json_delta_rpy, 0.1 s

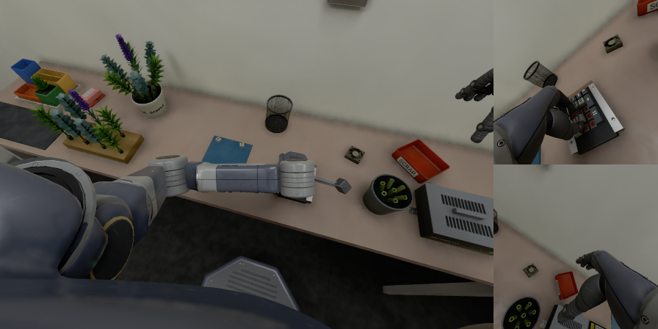R 516 -314 1164, 0 0 -100, 100 0 0, 96, tips 15 -12 123, 21 106 124, 4 106 125, -13 107 122, -28 104 102. L 421 -27 896, 0 0 -100, -100 -4 0, 3, tips 15 -34 125, 16 -60 127, 6 -44 70, -10 -41 62, -21 -40 56. Base. Head 17 59. Camera 98 19 1468, 49 16 -86, 30 -95 0

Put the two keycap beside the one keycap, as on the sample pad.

{"left": {"position": {"x": 0.0, "y": 0.0, "z": -0.7}, "grip": 0.00}}
